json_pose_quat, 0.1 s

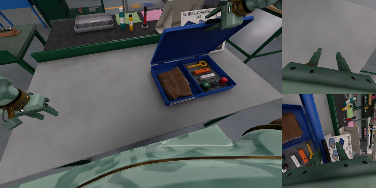R 554 -456 336, 71 6 -70, 70 0 72, 43. L 383 332 135, 1 -1 -100, -1 100 -1, 48. Base. Head -15 58. Camera 128 -18 555, 51 -14 -85, -26 -97 0
{"right": {"position": [0.554, -0.456, 0.336], "rotation": [0.257, 0.643, 0.659, 0.293], "gripper": 0.043}, "left": {"position": [0.383, 0.332, 0.135], "rotation": [0.003, -0.006, 1.000, -0.005], "gripper": 0.048}, "base": [0.000, 0.000, 0.000], "head": [-0.262, 1.009]}

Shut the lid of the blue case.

{"right": {"position": [0.504, -0.455, 0.318], "rotation": [0.234, 0.638, 0.664, 0.311], "gripper": 0.039}, "left": {"position": [0.382, 0.332, 0.135]}, "head": [-0.260, 1.007]}
